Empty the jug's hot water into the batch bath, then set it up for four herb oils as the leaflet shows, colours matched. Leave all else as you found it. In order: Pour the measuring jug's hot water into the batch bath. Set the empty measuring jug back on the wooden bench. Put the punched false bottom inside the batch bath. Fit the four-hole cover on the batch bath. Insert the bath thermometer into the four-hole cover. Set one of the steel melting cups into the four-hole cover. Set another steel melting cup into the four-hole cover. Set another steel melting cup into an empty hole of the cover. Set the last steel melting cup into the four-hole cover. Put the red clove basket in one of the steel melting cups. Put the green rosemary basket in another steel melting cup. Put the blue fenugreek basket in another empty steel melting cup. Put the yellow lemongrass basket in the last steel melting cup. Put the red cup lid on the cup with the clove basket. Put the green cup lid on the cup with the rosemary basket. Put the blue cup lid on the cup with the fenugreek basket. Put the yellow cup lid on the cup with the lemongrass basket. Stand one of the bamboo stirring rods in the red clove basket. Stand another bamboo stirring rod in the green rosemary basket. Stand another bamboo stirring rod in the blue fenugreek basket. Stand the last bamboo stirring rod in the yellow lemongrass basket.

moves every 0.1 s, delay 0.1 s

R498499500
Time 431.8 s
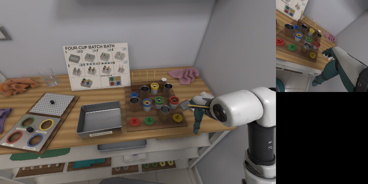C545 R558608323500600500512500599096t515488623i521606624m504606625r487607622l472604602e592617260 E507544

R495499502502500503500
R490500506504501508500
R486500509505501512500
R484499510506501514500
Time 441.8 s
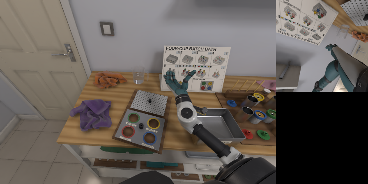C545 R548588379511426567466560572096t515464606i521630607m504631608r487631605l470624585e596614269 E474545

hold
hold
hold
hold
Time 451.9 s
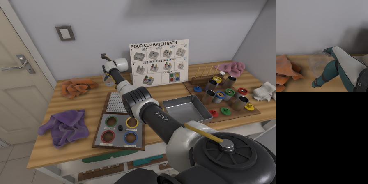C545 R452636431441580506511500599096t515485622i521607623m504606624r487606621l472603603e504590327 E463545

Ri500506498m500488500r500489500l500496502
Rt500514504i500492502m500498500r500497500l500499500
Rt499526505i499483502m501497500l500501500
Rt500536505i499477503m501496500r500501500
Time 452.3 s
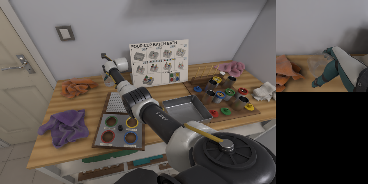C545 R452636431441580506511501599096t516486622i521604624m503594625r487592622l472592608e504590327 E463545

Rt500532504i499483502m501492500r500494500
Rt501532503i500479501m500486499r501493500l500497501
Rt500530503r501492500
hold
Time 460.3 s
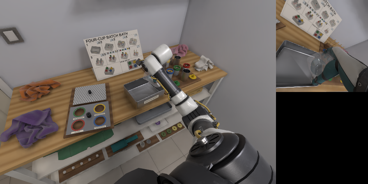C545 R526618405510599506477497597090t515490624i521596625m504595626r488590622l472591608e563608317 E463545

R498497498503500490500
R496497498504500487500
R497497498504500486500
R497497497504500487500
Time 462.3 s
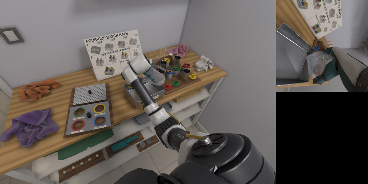C545 R525618405555582518476495597087t515493624i522596625m504594626r487587622l472591608e536618312 E463545

R498500498502500495500
R498500498501500495500
R497500498501500494500
R497499498502500494500
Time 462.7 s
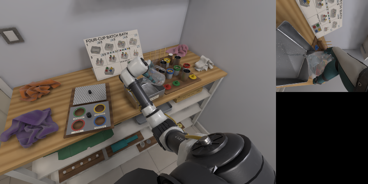C545 R524619404560578520475495597087t515493624i522596625m504594626r487587622l472591608e533619310 E463545

R497501497502500494500
R498501497502500494500
R498500498502500494500
R497500498502500493500t500526503i498479501
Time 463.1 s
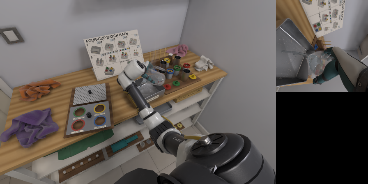C545 R524620404566572521475495597087t515493624i522596625m504594626r487587622l472591608e530621308 E463545

R496500497502500492500
R496500497503500491500
R496500497503500491500
R496500497503500490500
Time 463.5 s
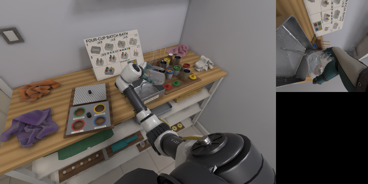C545 R523621404573565523474494597087t515493624i522596625m504594626r487587622l472591608e527622306 E463545

R495499497503500489500
R494498497503500488500
R494497497504500486500
R493497497505500485500
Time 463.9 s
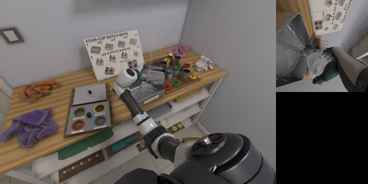C545 R521621404581553525474494596087t515493624i522596625m504594626r487587622l472591608e524623304 E463545

R493498497505500484500
R493498497504500486500
R495498497503500488500
R497498497502500492500
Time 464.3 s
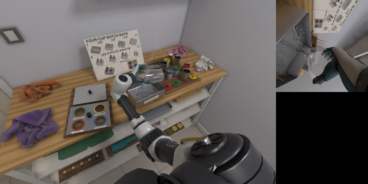C545 R519620403590534528473494596087t515493624i522596625m503594626r487587622l472591608e521623301 E463545

hold
hold
hold
hold
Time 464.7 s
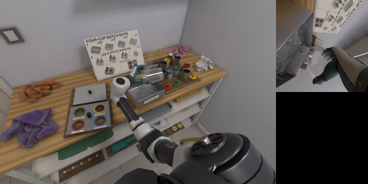C545 R518620403592528528472494596087t515493624i522596625m503594626r487587622l472591608e520624301 E463545

hold
hold
hold
hold
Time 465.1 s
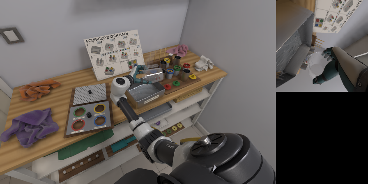C545 R519620403592528528472494596087t515493624i522596625m503594626r487587622l472591608e520624301 E463545

hold
hold
hold
hold
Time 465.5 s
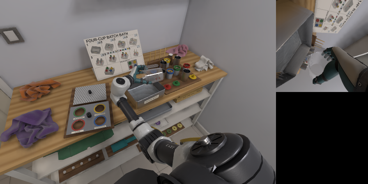C545 R519620403592528528472494596087t515493624i522596625m503594626r487587622l472591608e520624301 E463545

hold
hold
hold
hold
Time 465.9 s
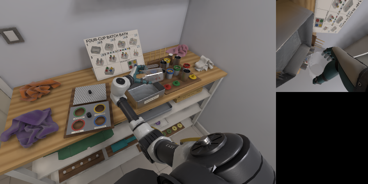C545 R519620403592528528472494596087t515493624i522596625m503594626r487587622l472591608e520624301 E463545

hold
hold
hold
hold
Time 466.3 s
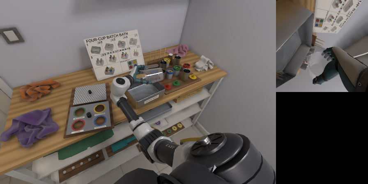C545 R519620403592528528472494596087t515493624i522596625m503594626r487587622l472591608e520624301 E463545

hold
hold
hold
hold
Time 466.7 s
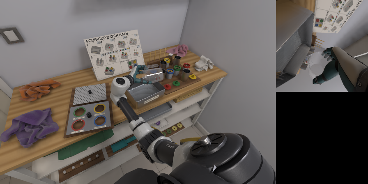C545 R519620403592528528472494596087t515493624i522596625m503594626r487587622l472591608e520624301 E463545

hold
hold
hold
hold
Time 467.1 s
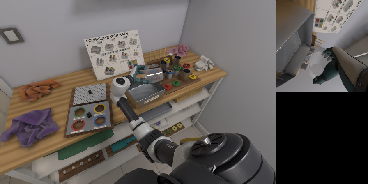C545 R519620403592528528472494596087t515493624i522596625m503594626r487587622l472591608e520624301 E463545

hold
hold
hold
hold
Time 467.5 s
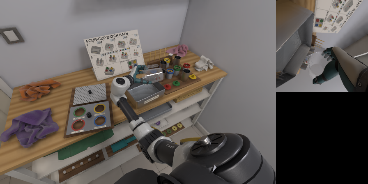C545 R519620403592528528472494596087t515493624i522596625m503594626r487587622l472591608e520624301 E463545

hold
Ri498478501m501489500
R501497499500500502500
R503497500499500507500
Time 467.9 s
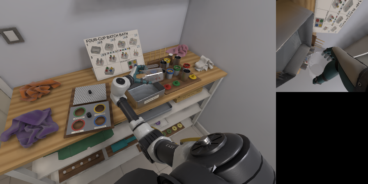C545 R519620403592528528472494596087t515493624i522596625m503594626r487587622l472591608e520624301 E463545

R506497501497500512500
R509497501495500516500
R510496501495500518500
R510496501495500520500
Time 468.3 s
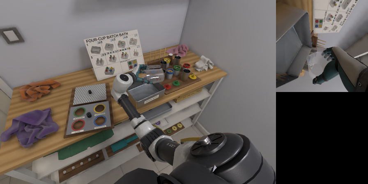C545 R521621404587541527473494596087t515493624i522596625m504594626r487587622l472591608e522623302 E463545

R509495501495500519500
R508493501495500519500
R506491501495500517500
R505490500496500515500
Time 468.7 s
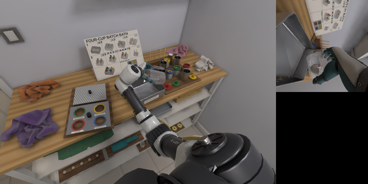C545 R524621404573564523474494597087t515493624i522596625m504593626r487587622l472591608e528622307 E463545

R505490500496500514500
R506491500496500516500
R506491500495500518500
R505493500495500517500
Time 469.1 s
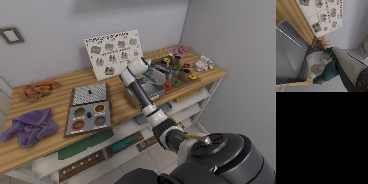C545 R526618405555582518476495597087t515493624i522596625m504594626r487587622l472591608e538618313 E463545

R504494500496500515500
R504495500496500515500
R504494499496500516500
R504491499495500517500
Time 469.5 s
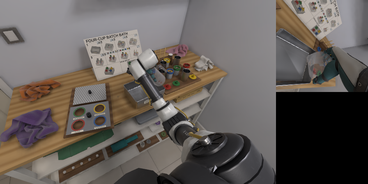C545 R526617405538591514476496597087t515493624i522596625m504594626r487587622l472591608e545615315 E463545

R503489499495500517500
R502488499496501515500
R498489499496501515500
R493488499496501516500
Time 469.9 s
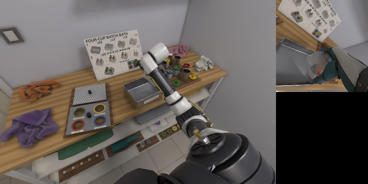C545 R527614405515599507478497597087t515493624i521596625m504594626r487587622l472591608e561607319 E463545

R488489498496501518500
R483491498496502520500
R479493497496503520500
R476494497496504520500
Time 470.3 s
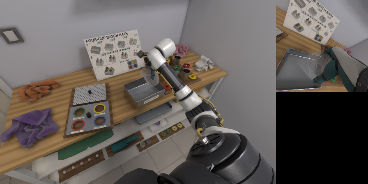C545 R522612405494600501480497598087t515493624i521596625m504594626r487587622l472591608e567603320 E463545

R474495497497503520500
R474495498497503520500
R474496498497503520500
R474496497496504520500
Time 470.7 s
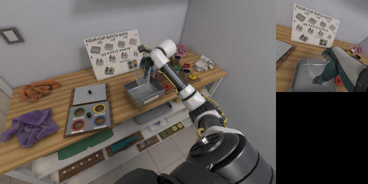C545 R511610404467594497485498599087t515493624i521596625m503594626r487587622l472591608e569602319 E463545

R476497497496504518500
R479496497497503515500
R484497498498502511500
R492497498500501506500
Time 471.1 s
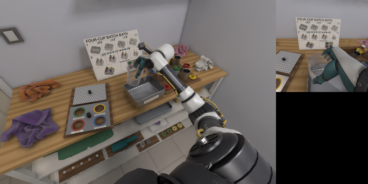C545 R501609404445583495490500600087t515493624i521596625m503594626r487587622l472591608e569604318 E463545

hold
hold
hold
hold
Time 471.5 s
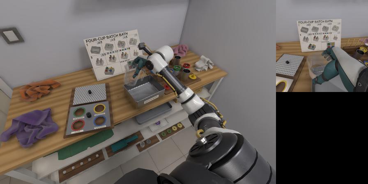C545 R499609403441580495491499600087t515493624i521596625m503594626r487587622l472591608e569604318 E463545

B504499505
B513497515
R498499500 B524495528
R496501504499500500500 B533493539
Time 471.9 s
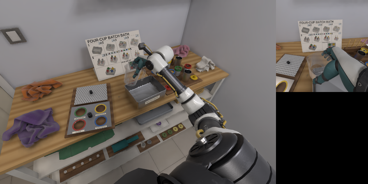C545 R499608404441580496491499600087t514493624i521596625m503594626r487587622l472591608e568604319 E463545

R495502505 B540491547
B544491552
B544491552
B542492549
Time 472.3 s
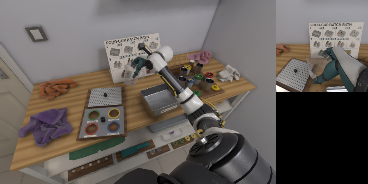C545 R498609404440580495491500600087t514493624i521596625m503594626r487587622l472591608e568604318 E463545

B536492543
B528494534
B517496521
hold
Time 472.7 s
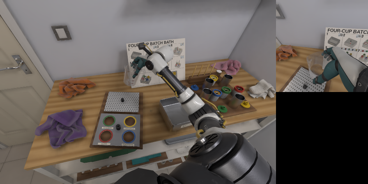C545 R499609402441580495491500600087t514493624i521596625m503594626r487587622l472591608e570604316 E463545

hold
hold
hold
hold
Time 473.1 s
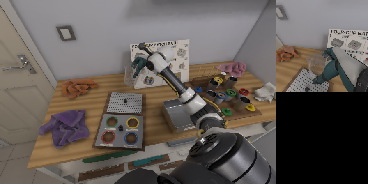C545 R499608403441580495491499600087t514493624i521596625m503594626r487587622l472591608e570604318 E463545

hold
hold
hold
hold
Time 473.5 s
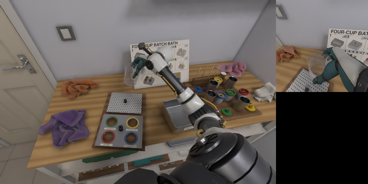C545 R499609403441580495491500600087t514493624i521596625m503594626r487587622l472591608e569604317 E463545

hold
hold
R486501507500502499500
R472504516500504497500
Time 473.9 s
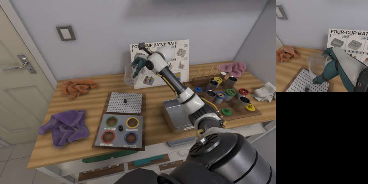C545 R499609403441580495491500600087t514493624i521596625m503594626r487587622l472591608e569604318 E463545

R456506525500505496500
R449508529500506494500
R446508530501507494500
R446509529501507494500
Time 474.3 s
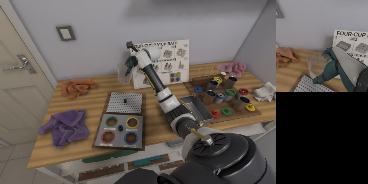C545 R485612412444583498497501600087t514493624i521596625m503594626r487587622l472591608e541609321 E463545

R449508528501507494500
R451507527501506495500
R459511522501505495500
R467518518501505496500
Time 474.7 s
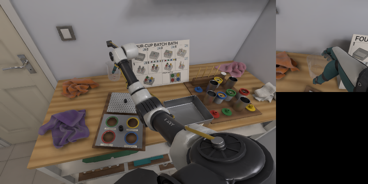C545 R466616424450587502506500600087t514493624i521596625m503594626r487587622l472591608e514600325 E463545

R474523514501504497500
R483526509
R491528504501501499500
R498522499
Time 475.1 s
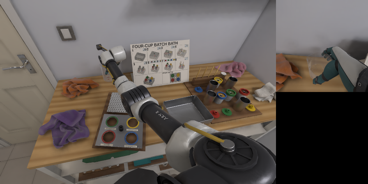C545 R455627431454589505510500599087t514493624i521596625m503594626r487587622l472591608e502587327 E463545

R500508498
Rt501527503m502490499
hold
hold
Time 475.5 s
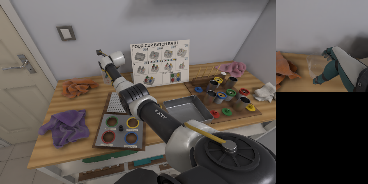C545 R455632431454589505511499599087t514493624i521596625m503594626r487587622l472591608e502586327 E463545

hold
hold
hold
hold
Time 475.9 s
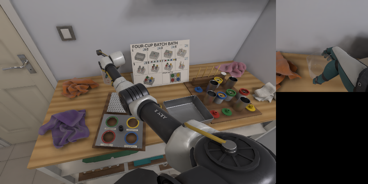C545 R455632431455589506511499599087t514493624i521596625m504594626r487587622l472591608e502586327 E463545

R501497498
hold
hold
hold
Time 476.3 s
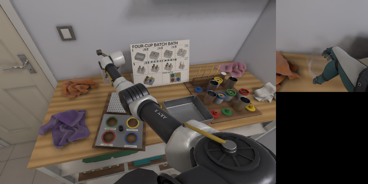C545 R455632431455589506511499599087t514493624i521596625m504594626r487587622l472591608e502586327 E463545

R501500495500501497500
R502503493499501494500
R501506491499500492500
R501505493499500493500
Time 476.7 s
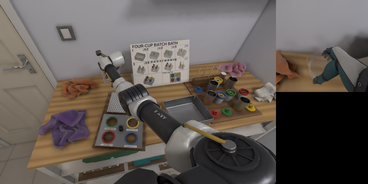C545 R455633430458590505511499599087t515493624i521596625m504594626r487587622l472591608e501587327 E463545

R501505494
R501503497500500498500
R501501497
R500498498t502526504m501489500
